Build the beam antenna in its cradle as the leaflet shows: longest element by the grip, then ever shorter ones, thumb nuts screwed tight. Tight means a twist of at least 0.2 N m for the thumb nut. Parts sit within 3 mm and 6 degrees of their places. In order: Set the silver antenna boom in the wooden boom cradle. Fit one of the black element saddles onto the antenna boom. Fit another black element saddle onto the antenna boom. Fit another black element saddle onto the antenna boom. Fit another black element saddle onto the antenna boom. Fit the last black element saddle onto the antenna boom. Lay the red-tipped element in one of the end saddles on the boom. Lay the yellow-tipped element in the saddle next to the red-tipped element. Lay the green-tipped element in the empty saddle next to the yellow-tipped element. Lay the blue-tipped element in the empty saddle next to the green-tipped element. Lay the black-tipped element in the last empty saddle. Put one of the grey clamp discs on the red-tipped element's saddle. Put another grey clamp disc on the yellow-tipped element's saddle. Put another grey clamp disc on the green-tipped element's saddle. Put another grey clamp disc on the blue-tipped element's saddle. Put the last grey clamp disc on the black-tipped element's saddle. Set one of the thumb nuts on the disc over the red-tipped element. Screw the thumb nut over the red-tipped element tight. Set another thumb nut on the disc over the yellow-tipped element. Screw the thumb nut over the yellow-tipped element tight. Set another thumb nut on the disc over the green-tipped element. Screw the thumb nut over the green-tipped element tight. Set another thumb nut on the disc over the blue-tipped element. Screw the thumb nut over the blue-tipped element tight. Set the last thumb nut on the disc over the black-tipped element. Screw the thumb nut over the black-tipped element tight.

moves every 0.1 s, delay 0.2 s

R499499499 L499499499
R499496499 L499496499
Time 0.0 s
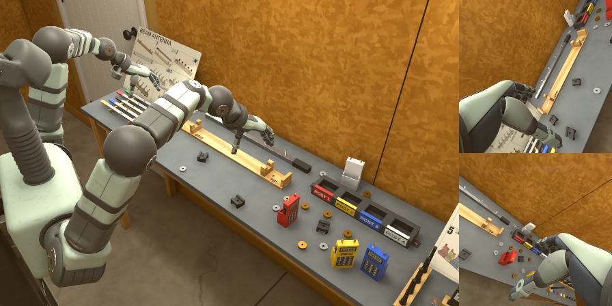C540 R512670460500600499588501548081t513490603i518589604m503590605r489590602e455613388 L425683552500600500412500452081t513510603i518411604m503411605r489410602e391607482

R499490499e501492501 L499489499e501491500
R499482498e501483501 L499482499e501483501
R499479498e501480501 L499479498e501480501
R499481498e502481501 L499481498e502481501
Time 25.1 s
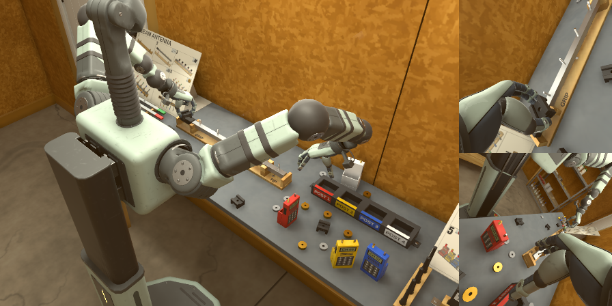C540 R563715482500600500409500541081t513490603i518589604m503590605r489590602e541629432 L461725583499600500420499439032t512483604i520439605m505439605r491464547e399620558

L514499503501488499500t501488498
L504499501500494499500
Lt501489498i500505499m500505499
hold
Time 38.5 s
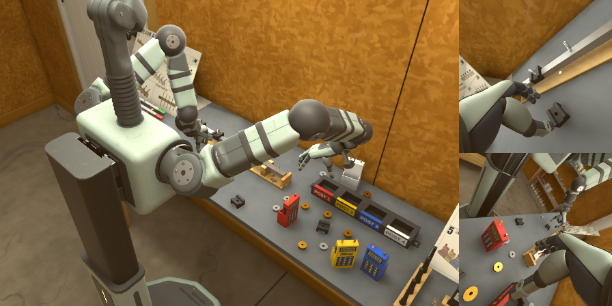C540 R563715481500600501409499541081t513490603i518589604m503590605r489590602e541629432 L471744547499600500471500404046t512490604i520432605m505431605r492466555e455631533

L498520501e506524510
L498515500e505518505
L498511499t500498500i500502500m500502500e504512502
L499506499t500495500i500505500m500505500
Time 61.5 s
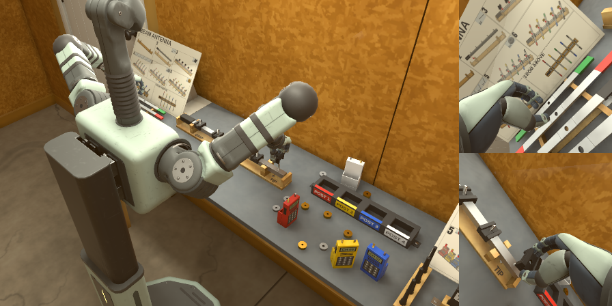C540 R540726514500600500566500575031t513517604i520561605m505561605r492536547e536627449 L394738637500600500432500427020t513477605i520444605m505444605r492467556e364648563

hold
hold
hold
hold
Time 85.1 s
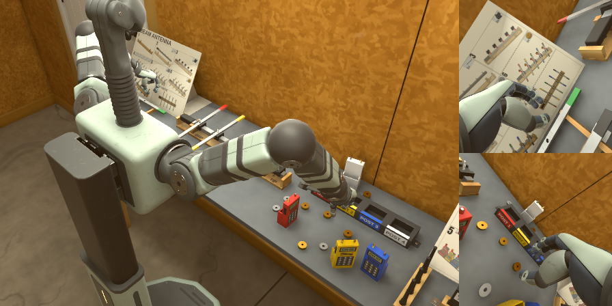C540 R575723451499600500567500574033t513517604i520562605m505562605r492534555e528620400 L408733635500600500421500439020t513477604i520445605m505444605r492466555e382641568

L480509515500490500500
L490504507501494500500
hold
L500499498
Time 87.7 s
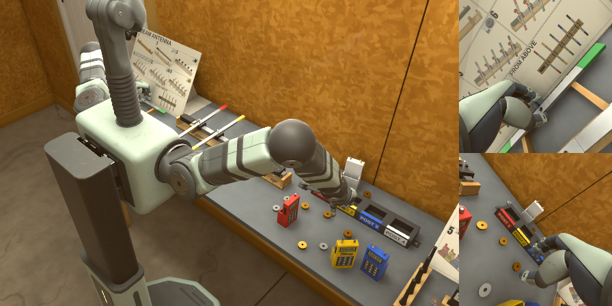C540 R575723451500600500567500574033t513517604i520562605m505562605r492534555e528620400 L400750644500600500432499427013t513474604i520449605m505449605r492466555e381659572

Lt501483494i498509497m499508496r500500497
Lt502479492i498510496m499510495
Li498510496
L500497499i498511496r500500498
L500488499t502482493r500500498
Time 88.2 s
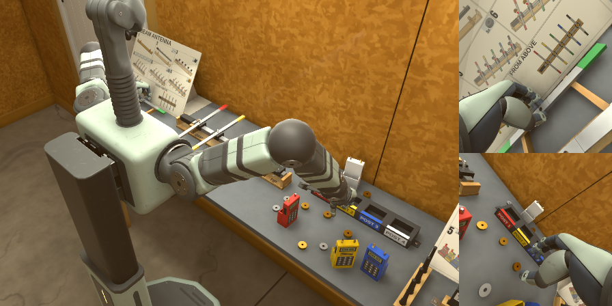C540 R575723451499600500567500574033t513517604i520562605m505562605r492534555e528620400 L400750643500600500432499427009t513472603i519450605m505450604r492466553e381659572

L500478498t502483494i499510497r500500498
L504474493500502500500t502484495i499509497m500508497r500500498
L510474487500505500500t502485495m500507497r500500498
L519477477500509500500t501487496i499507497m500506498r500499498
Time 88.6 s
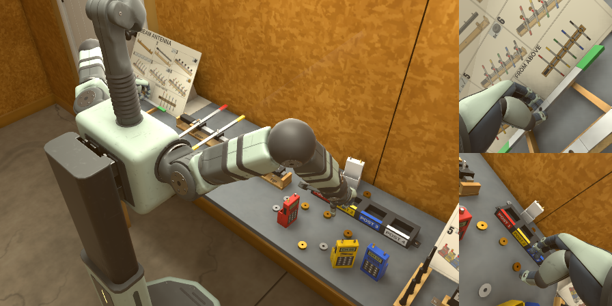C540 R575723451500600500567500574033t513517604i520562605m505562605r492534555e528620400 L400744643500600500431500427009t513472604i519450605m505450604r492466551e380652571

L527479467500513500500t501489497i500506498m500505498r500499498
L530481463500515500500t501491497i500505498m500504498
L531481462500516500500t501492497r500499499e510472490
L531481462499516500500t501492498i499504499m500503499
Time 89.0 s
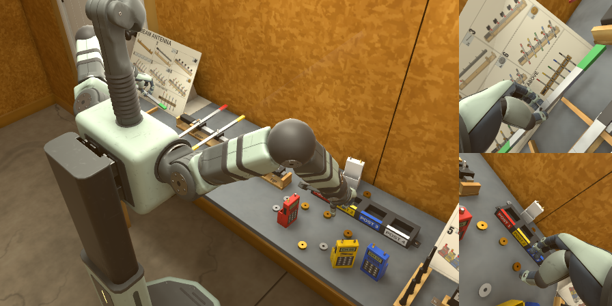C540 R575723451500600500567500574033t513517604i520562605m505562605r492534555e528620400 L410734632500600500421500439010t513473604i520451605m505450605r492465548e384638567

L531481462499515500500
L531480462499515500500t501489496i499505498m500505498
L530481463500515500500i499506498
L531481462500516499500t501489497i499507498m499506498
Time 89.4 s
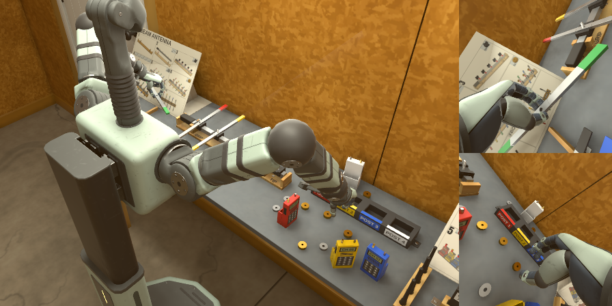C540 R575723451500600500567500574033t513517604i520562605m505562605r492534555e527620400 L423726615499600500409499459010t513473604i520450605m505450605r492464547e389626562

L531481462499516499500
L531482463499516500500t501488496m499507497
L533485463500516500500t501488497m500506498
L535492465500516500500t501490497i499505498m500504498
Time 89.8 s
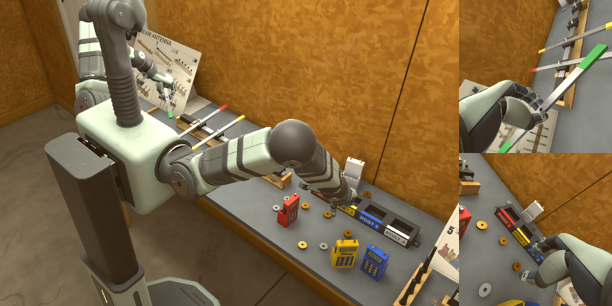C540 R575723450499600500567500574033t513517604i520562605m505562605r492534555e527620400 L437718599500600500402500483010t513473604i520451605m505450605r492464547e397617555

L538498467499516500500t501492498
L540505470499516500500t501493498i499504499m500503499
L540509472500516499500t501494499i500503499
L541510472500516499500t500495499m500502499r500500501
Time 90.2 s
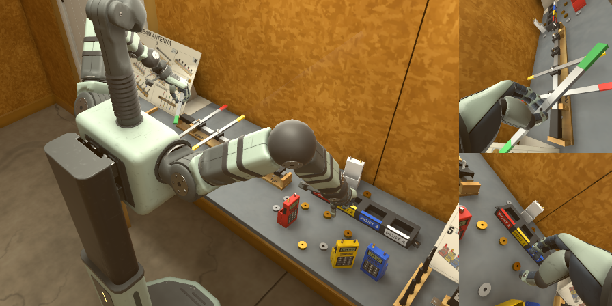C540 R575723450499600500567500574033t513517604i520562605m505562605r492534555e527620400 L456716582499600500401499510010t513473604i520451605m505450605r492464547e408614553

L541510471500516500500
L540510471500516500500t500496499i499502500r500501502
L540510471500516499500t501497499m500502499r500501502
L541510472500515499500r500501502
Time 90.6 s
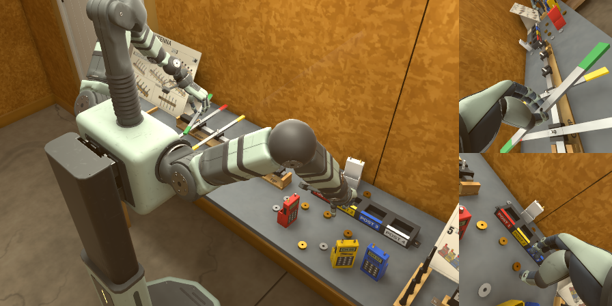C540 R575723450499600500567500574033t513517604i520562605m505562605r492534555e527620400 L475721569499600500406499535011t512474605i520451605m505450605r492464548e422619552

L541510473499515500500i500502499m500501500r500501502
L540510473499516500500t500497499r500500502
L537509474500515499500r500500502
L530507478500512499500t500495499m500502499r500500501
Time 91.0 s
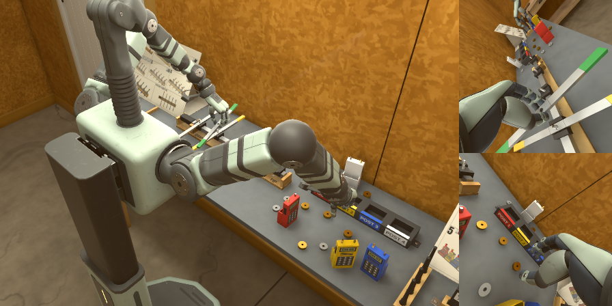C540 R575723450499600500567500574033t513517604i520562605m505562605r492534555e527620400 L492725558499600500416499554012t513474604i520450606m505450605r492466551e436626551

L521504484500509499500t501493498i499503499m500503498r500500499
L510502492
Lt501493498i499504499m499503499r500500498
Lt501492498m499504499r500499498
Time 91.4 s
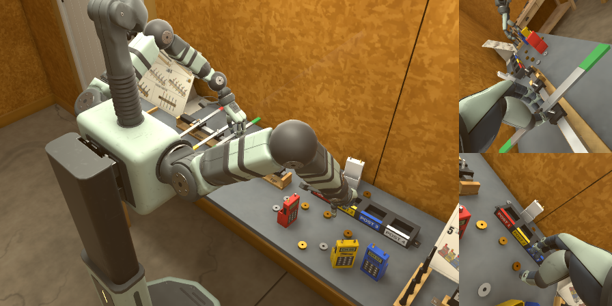C540 R575723450499600500567500574033t513517604i520562605m505562605r492534555e527620400 L504729549499600500426500567011t513473604i520450605m506450605r492465551e444632548

Lt501491497i499505498r500500498
Lr500499498
Lt501492498r500499498
L498499501
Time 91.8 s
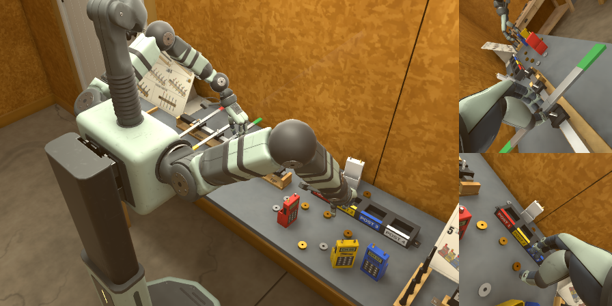C540 R575723450499600500567500574033t513517604i520562605m505562605r492534555e527620400 L504729549500600500426500567010t513473604i520451605m505450605r492465549e444632548

L497499501t501491498m500505498
hold
Lm500504498
Lt500492498
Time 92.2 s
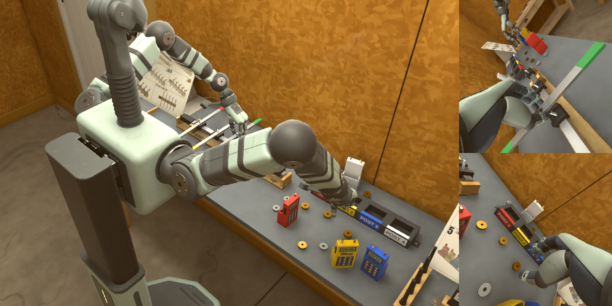C540 R575723450499600500567500574033t513517604i520562605m505562605r492534555e527620400 L504729550500600500426500567010t513473604i520451605m505451605r492464547e444632549

Lt500493498i500504499m500503499
L499501500501501501500i500503499
L499503499503503501500t500494498m500502499r500500501
L499506499503503501500
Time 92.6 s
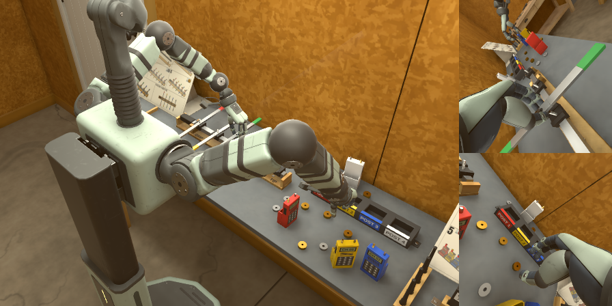C540 R575723450499600500567500574033t513517604i520562605m505562605r492534555e527620400 L504729550499600500426499568010t513473604i520451605m505450605r492464547e444632548

L498508499t500495499r500501502
L498508500t501494499
L498506500t501492498i499504499m500504498
L498506500r500500499
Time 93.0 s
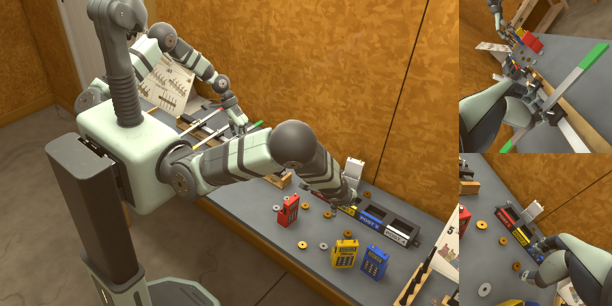C540 R575723450499600500567500574033t513517604i520562605m505562605r492534555e527620400 L504732549498600503428497569011t512474604i520451605m505450605r492465549e446634548

L499507500t501493498m500503499
L499507500i500503499
L498507499t500494498
L498505500r500500501
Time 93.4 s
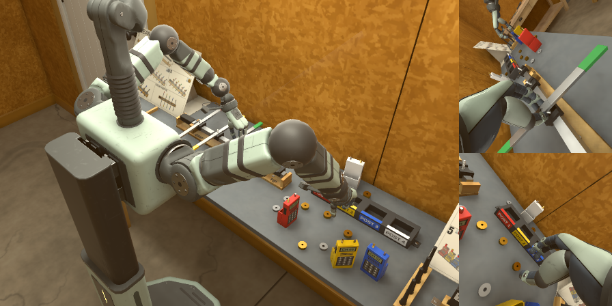C540 R575723450499600500567500574033t513517604i520562605m505562605r492534555e527620400 L504735550498600503428497569010t513473604i520451605m505450605r492465548e447636548

L498503500t500495499
hold
Lt501493498
hold
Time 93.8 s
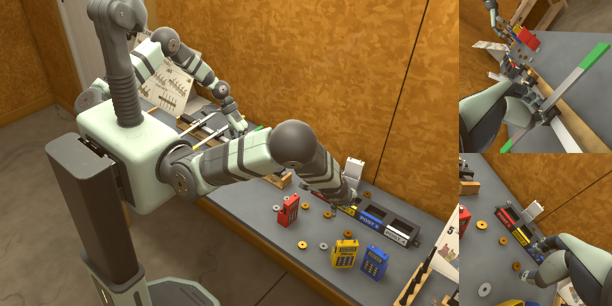C540 R575723450499600500567500574033t513517604i520562605m505562605r492534555e527620400 L504737550498600503428497569011t512474605i520451605m505450605r492465549e447637549

Lt501496499i500501500m500501499
L498500500t500501500i500500501m500501500
L499499500i500499500m500499500
Lt500501500
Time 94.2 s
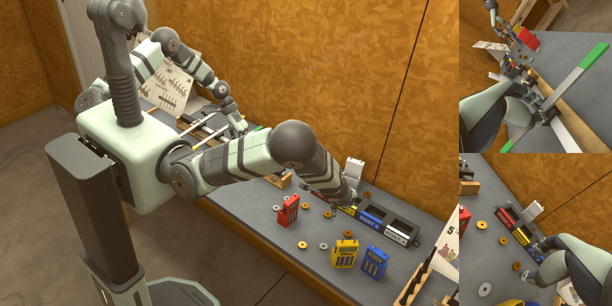C540 R575723450499600500567500574033t513517604i520562605m505562605r492534555e527620400 L504737550498600503428497569011t513474604i520451605m506450605r492465549e447637549

Lt500501500i500498500m500499500
Lt500501500i500498500m500498500
Lt500504500i500495500m500495500
L498499500t500503500i500494500m500496500
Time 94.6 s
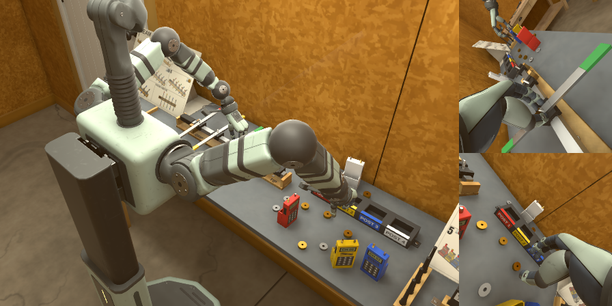C540 R575723450499600500567500574033t513517604i520562605m505562605r492534555e527620400 L504737550498600503428497569014t513476605i520449605m506449605r492465549e447637548

L498493500t500502500i500496500
L497482501m500498500r500500501
L490478506t500499500m500499500r500501503
L476483515500499500500r500501504
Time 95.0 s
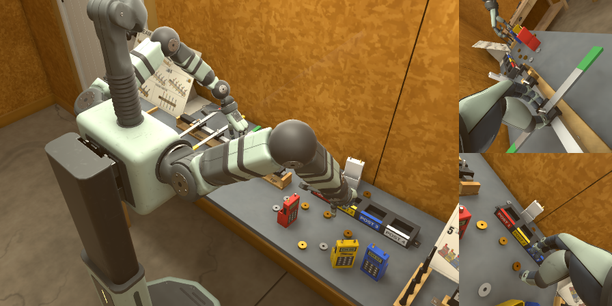C540 R575723450499600500567500574033t513517604i520562605m505562605r492534555e527620400 L504735550498600503428497569021t512478605i520444605m506445605r492465549e446634548

L465489524r500501504
L459492528500499499500r500501503
L457493530500498499500
L457494530r500500501
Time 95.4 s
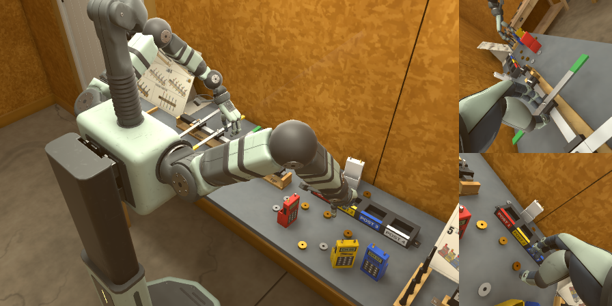C540 R575723450499600500567500574033t513517604i520562605m505562605r492534555e527620400 L493728558498600503427497569021t512478605i520444605m506444605r492466554e437628551

L457495529500497500500r500500501
L456496529500493501500
L455498528499486501500
L454501526499478500500
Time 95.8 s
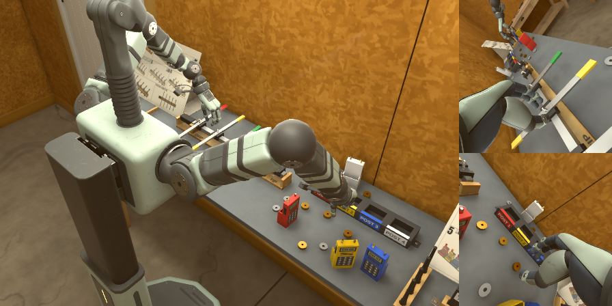C540 R575723450499600500567500574033t513517604i520562605m505562605r492534555e527620400 L474726571499600503424497565021t512478605i520444605m506444605r492466555e425626557

L454503525500471500500e462494507
L453504525500467500500e462494505
L453505524500466500500
L454506524501465500500
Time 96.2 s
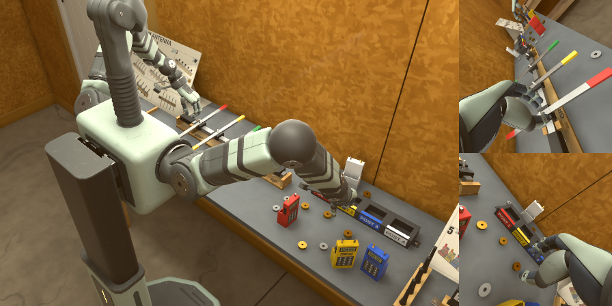C540 R575723450499600500567500574033t513517604i520562605m505562605r492534555e527620400 L454726583498600501406498533021t512478605i520444605m506444605r492467555e409623560

L454506524501465500500
L454505524500465500500
L454505524500467500500
L454506524500471500500
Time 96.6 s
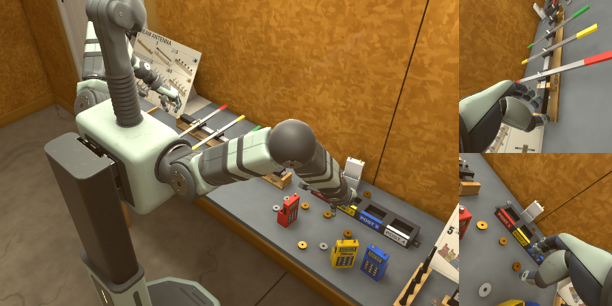C540 R575723450499600500567500574033t513517604i520562605m505562605r492534555e528620400 L431729596498600500404498472021t512478605i520444605m506444605r492467555e395622560

L455506526500477500500
L456507527501483500500
L457507528501488500500
L456508528501492500500
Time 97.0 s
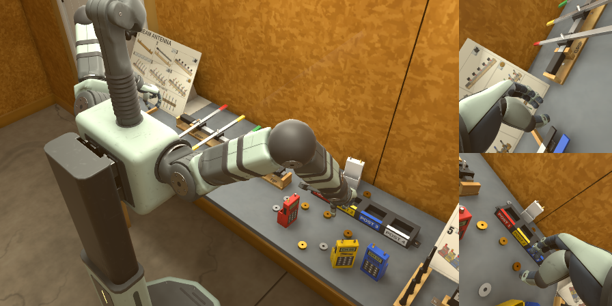C540 R575723450499600500567500574033t513517604i520562605m505562605r492534555e528620400 L414732606499600499419498442021t512478605i520444605m506444605r492467555e385625561

L456508528500493500500
L457508528500493499500
L462506524501494499500
L470505518501496500500
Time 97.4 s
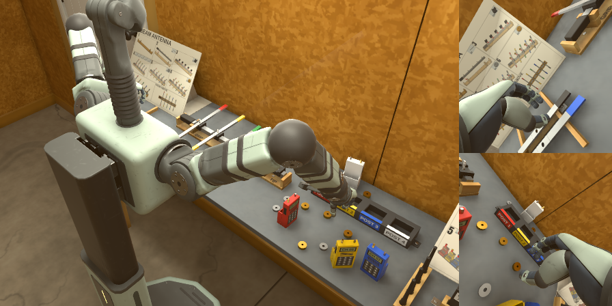C540 R575723451499600500567500574033t513517604i520562605m505562605r492534555e528620400 L394735619499600499427499431021t512478605i520444605m506444605r492467555e375634563

L481502511501497500500
L493500504
L499499500
hold
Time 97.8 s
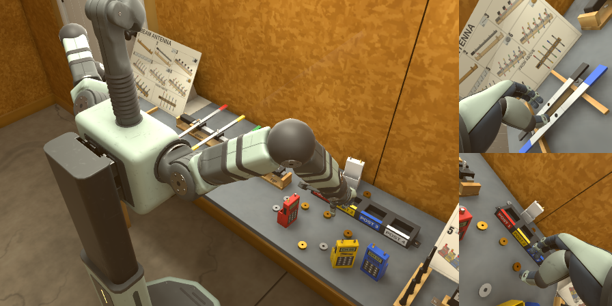C540 R575723451500600500567500574033t513517604i520562605m505562605r492534555e528620400 L383738627500600500432500427021t512478605i520444605m506444605r492467555e371640564

hold
hold
hold
L501499498
hold
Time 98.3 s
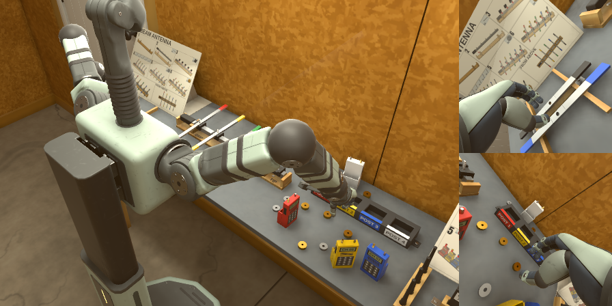C540 R575723451500600500567500574033t513517604i520562605m505562605r492534555e528620400 L383738627500600500432500427021t512478605i520444605m506444605r492467555e371640564

hold
hold
L500510498
L500521497499500500500
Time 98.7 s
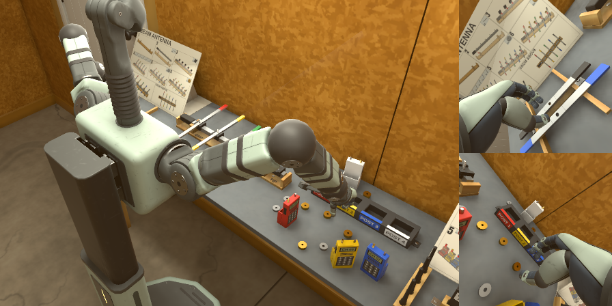C540 R575723451500600500567500574033t513517604i520562605m505562605r492534555e528620400 L384738626500600500432500427021t512478605i520444605m506444605r492467555e371639564

L499523497
L499519498
L499514498
L499510499e495509500
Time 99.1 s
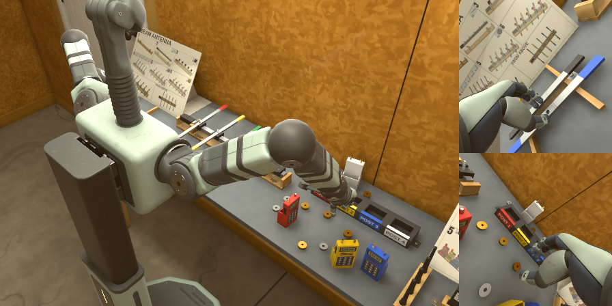C540 R575723451500600500567500574033t513517604i520562605m505562605r492534555e528620400 L383747626500600499432499427021t512478605i520444605m506444605r492467555e370646566

L500505499
Lt500498500i500502500m500500501
L500502499t500495500i500505500m500503501
Lt500495500m500503501
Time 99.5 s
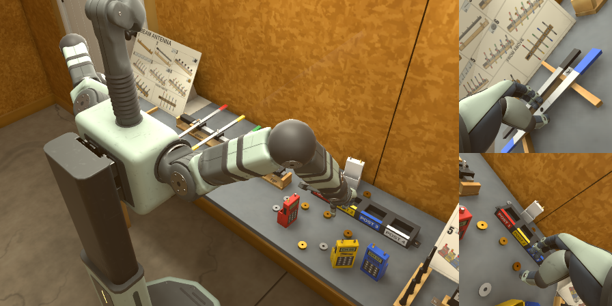C540 R575723450500600500567500574033t513517604i520562605m505562605r492534555e528620400 L383749625500600500432500427018t513477605i520445605m505447605r492467555e368649566

L500502499t500496499i499502499m499500500
Lt501488496i499505498m500504498r500499498
Lt502482493i498508497m500506497r500500497
Lt502481493i499509497m500508497
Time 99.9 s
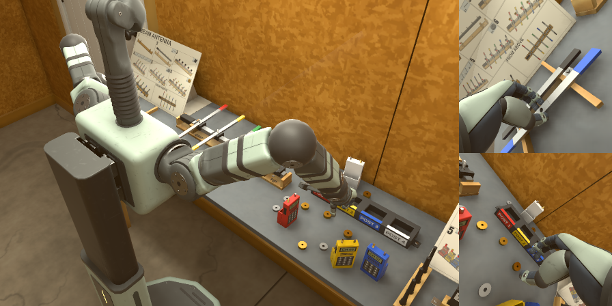C540 R575723450499600500567500574033t513517604i520562605m505562605r492534555e528620400 L384750626500600500431500427011t513473604i520449605m505450604r492466555e368649566

Lt502480492i498510497m499509496r500500498
Lr500500498
L499499498t502481493r500500498
L499490499t501483494i499509497m500508497r500500498
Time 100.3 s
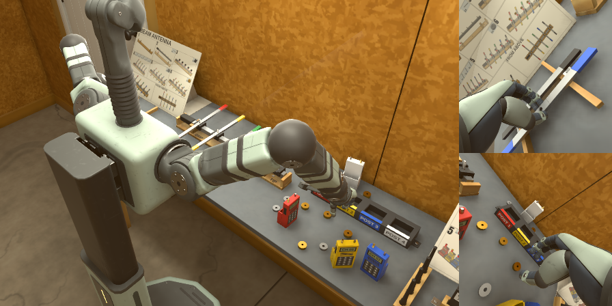C540 R575723450499600500567500574033t513517604i520562605m505562605r492534555e528620400 L384750626500600500431500427009t513471604i519450605m505450604r492466552e368649566

L501478499t501484494i500508497m500507497r500500498
L507472494t501486495m500506497r500500498
L515473487t501488496i499507498m500506498r500499498
L528475480t500489496i499506498
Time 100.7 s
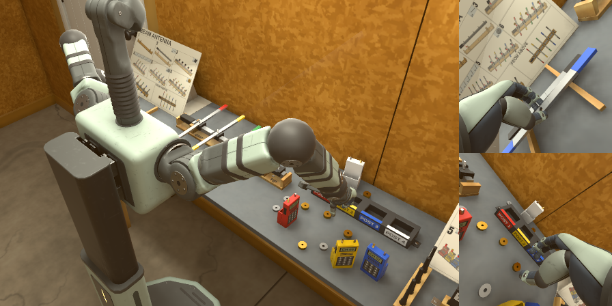C540 R575723451500600500567500574033t513517604i520562605m505562605r492534555e528620400 L385743625500600499432500427009t513471604i520450605m505450604r492466549e370642565

L538478474t500489497i499505498m500505498r500499499
L542480471t500490497r500499499
L543480471t501490497
L543480471500501500500t501490497i499504499r500499499e522473486
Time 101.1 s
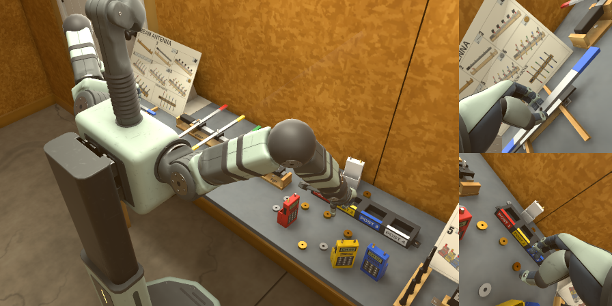C540 R575723451500600500567500574033t513517604i520562605m505562605r492534555e528620400 L400733615500600500432500427010t512472604i520450605m505450605r492465548e380627561

L542482471500504500500
L543486470500511500500
L543491470500518500500
L544496469499524499500
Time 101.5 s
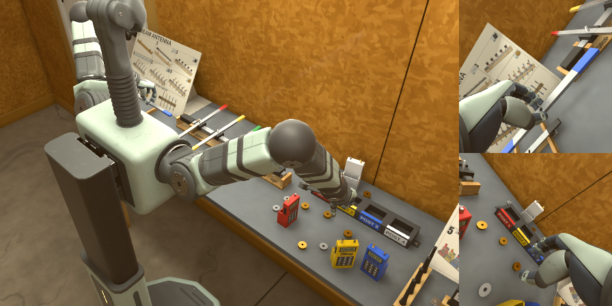C540 R575723450499600500567500574033t513517604i520562605m505562605r492534555e527620400 L419725602499600500426500433010t512472604i519449605m505450605r492464547e390617555

L545499469499528499500
L545499470500531499500
L544499470500531500500
L544499469500531500500
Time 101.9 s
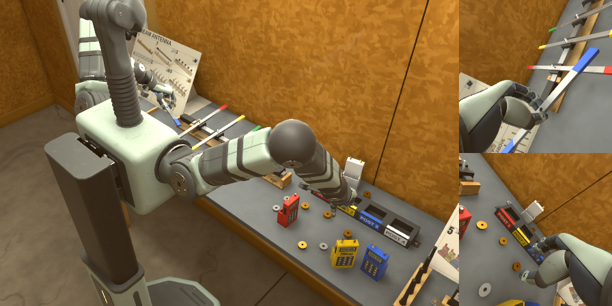C540 R575723451499600500567500574033t513517604i520562605m505562605r492534555e528620400 L440724588500600500405500468010t512472604i519450605m505450605r492464547e398616555

L545499469499531499500
L545499470499530499500
L545499470500530499500t501491497m500504498
L544499470500531500500
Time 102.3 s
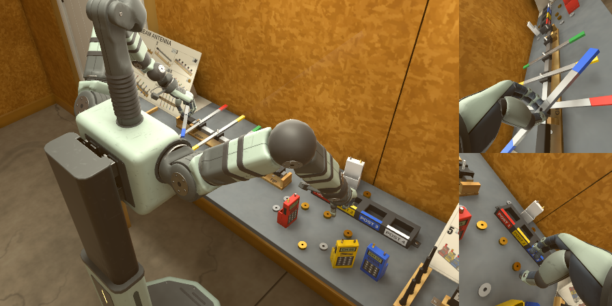C540 R575723450499600500567500574033t513517604i520562605m505562605r492534555e527620400 L460724574500600500401500515010t512472604i519450605m505450605r492464547e412618555

L544499470500530500500
L544500469500528499500m499505498
L543501470499525499500t501490497i499505498
L543501470500518500500t501488497i499506498m499506498
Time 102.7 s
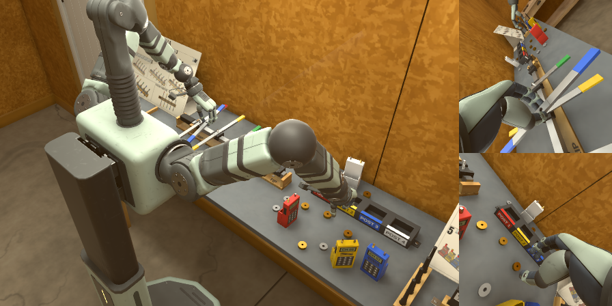C540 R575723450499600500567500574033t513517604i520562605m505562605r492534555e527620400 L480725561499600500418500558010t512472604i519449605m505450605r492464547e428623553

L544502470500510500500
L543503470500504499500t501488496i500507498m500506497
L543504470i500506498
L543504471t501490497m500505498
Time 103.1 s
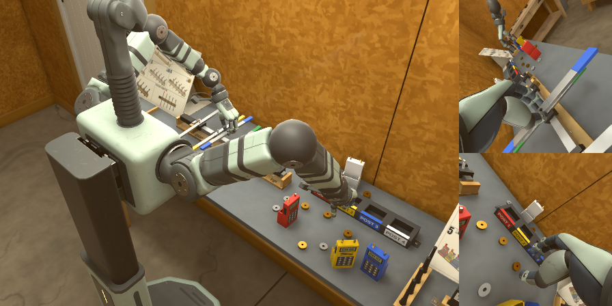C540 R575723450499600500567500574033t513517604i520562605m505562605r492534555e527620400 L501726547499600500431500572010t512472604i519450605m505450605r492464547e442629548

L542504472t501491497i499504498
L534503476i499504499
L524502482
L511501491
